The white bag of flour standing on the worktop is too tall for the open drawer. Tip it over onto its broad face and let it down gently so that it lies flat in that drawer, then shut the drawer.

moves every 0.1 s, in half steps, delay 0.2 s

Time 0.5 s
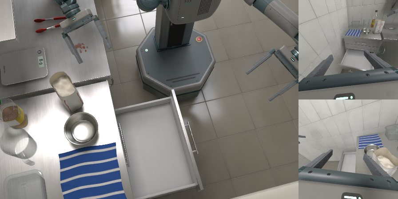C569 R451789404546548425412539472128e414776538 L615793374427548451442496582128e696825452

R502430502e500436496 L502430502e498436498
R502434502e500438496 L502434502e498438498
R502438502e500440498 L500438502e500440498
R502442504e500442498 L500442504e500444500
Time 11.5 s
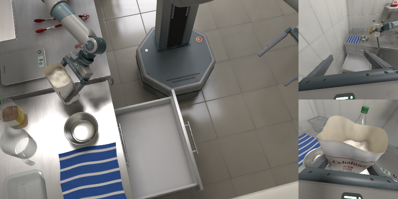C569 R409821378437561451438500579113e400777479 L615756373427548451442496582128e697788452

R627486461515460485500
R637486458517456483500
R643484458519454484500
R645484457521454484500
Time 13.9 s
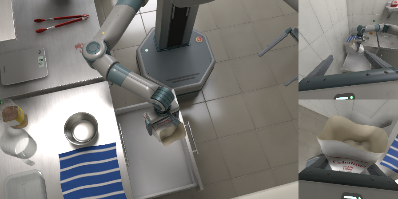C569 R522842344505599491414500449113e453785406 L615756373427548451442496581128e697788452

R478626520520454518500e543554486
R472624523520454518500e541552488
R468622523518456521500e541552490
R466622523516456521500e543550490
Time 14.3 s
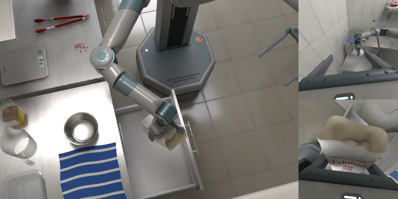C569 R521863346497600502429500430113e459793403 L615756373427548451442496581128e697788452

R466622521514456523500e547552492
R466622521514454523500e551554492
R464622519512454525500e556556493
R464620519510454525500e556558495
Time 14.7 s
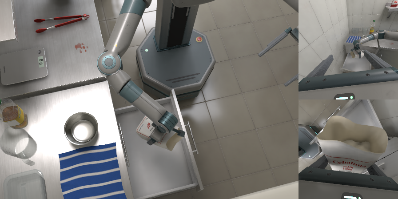C569 R516884348485598509448500414113e465802402 L615756373427548451442496582128e697788452

R463620517508456525500e558560497
R465620517506456526500e560562499
R465620515504456526500e560566503
R465620515504454528500e565568506
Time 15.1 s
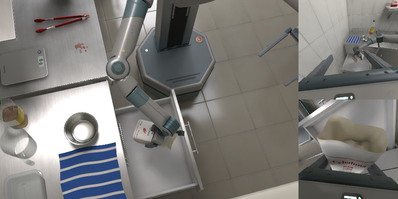C569 R510905351470595510471500404113e472811402 L615756373427548451442496582128e697788452

R467620513502454528500e567572512
R467620511500454528500e570576516
R473618508498456526500e574580520
R478618506496456526500e581582527
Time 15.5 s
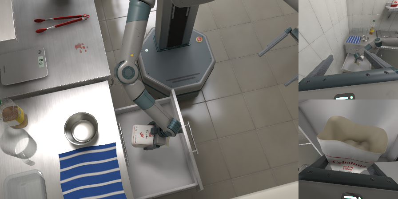C569 R504926353455589503496501400113e481821403 L615756373427548451442496581128e697788452

R486610503496462522500e585584531
R492598501496468518500e585580535
R496580500495480512500e579572535
R498562500e571560534
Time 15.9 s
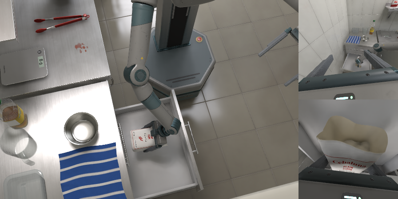C569 R501946353444582490519501402113e492834407 L615756373427548451442496581128e697788452

R500538502e554542523
Re531522513
hold
hold
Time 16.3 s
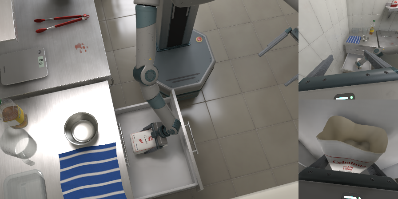C569 R500958353442580486525501403113e503844412 L615756373427548451442496582128e697788452

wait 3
R500486502
hold
hold
R500488502
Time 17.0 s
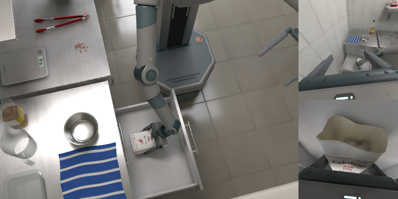C569 R500958353442580485525500403113e503845413 L615756373427548451442496582128e697788452

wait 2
R500492502
R500496502
R502500502
R502502502
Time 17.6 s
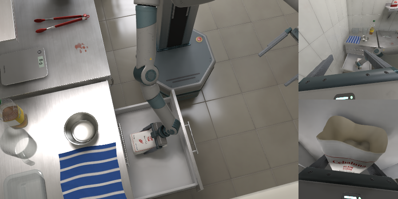C569 R500958353442580485525500403113e503845413 L615756373427548451442496582128e697788452

R504504502
R502504502
R502504502
R502504502
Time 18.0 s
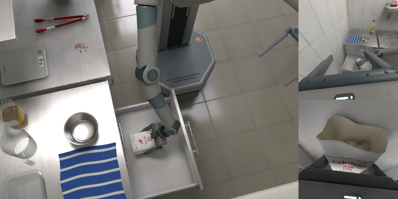C569 R500960353442580485525500403113e506846414 L615756373427548451442496582128e697788452

R502506504
R500488504
hold
R500488504
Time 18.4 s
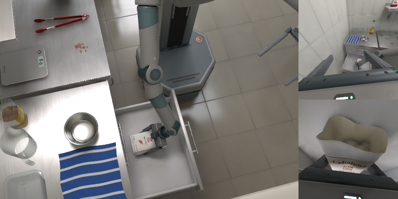C569 R500962353441580485525500403113e509848416 L615756374427548451442496582128e697788452

R500488502
hold
hold
R500496502500500500515
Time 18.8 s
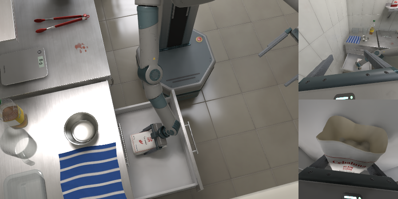C569 R500962353441580485525500403113e508848415 L615757373427548451442496582128e697788452

hold
hold
hold
hold
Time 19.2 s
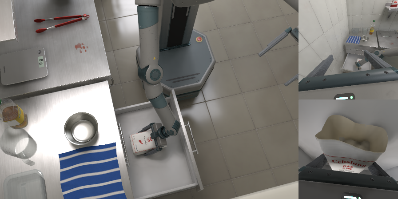C569 R500961352441579485525500403128e509848415 L616756374427548451442496582128e697788452

R505486506
R511464507
R519438506
R525418510
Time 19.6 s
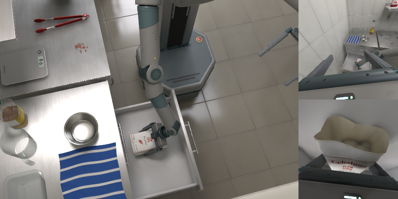C569 R500962353441580485525500403128e509848415 L616756374427548451442496582128e697788452

R531400511
R535390513
R535390513
R531400511
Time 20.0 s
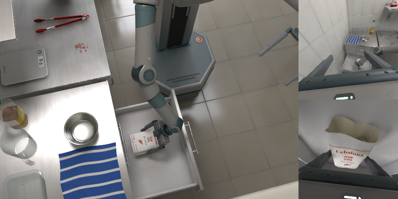C569 R504951354441580485525500403128e499840410 L616756374427548451442496582128e697788452

R523426510
R512454505
hold
hold
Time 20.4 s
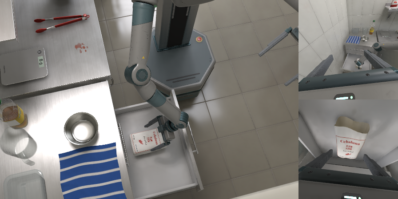C569 R509936355442580485525500403128e493830405 L616756374427548451442496582128e697788452

hold
hold
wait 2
R500500502
hold
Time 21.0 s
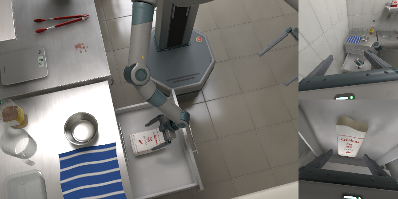C569 R510933355441580485525500403128e492828404 L616756374427548451442496582128e697788452

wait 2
R524492520500496498460
R551484538498494496460
R585476559497490494460
R605470571497488492460
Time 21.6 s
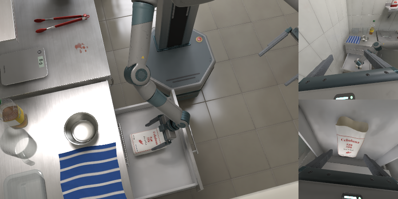C569 R510933356441580485525500403127e493829404 L616756374427548451442496582128e697788452

R617468580497488492460
R622464584497486492460
R624464586497486492460
R624462588497486492482
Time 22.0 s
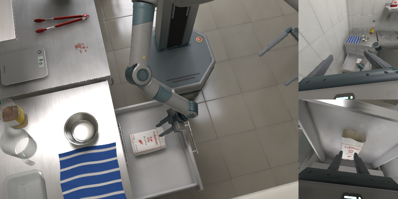C569 R525930365445581480531498405047e495828403 L616756374427548451442496582128e697788452

R622462588495486492500
R622464590495486492500
R622470590497484490500
R620482592497484490500
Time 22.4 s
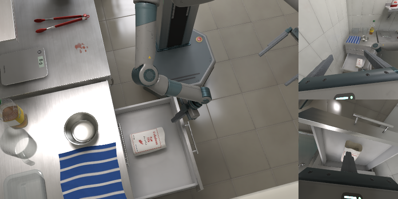C569 R544924378451583475538494408000e503828403 L616756374427548451442496582128e697788452

R610512593497484490500
R594548588497484492500
R562590573497484492500
R531620556497484492500
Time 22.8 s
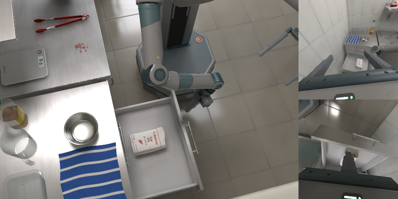C569 R563921392457585469545491411000e514830404 L616756374427548451442496582128e697788452

R501636538495484490500
R476636524495486490500
R451612512497486490500
R430580500497488490500
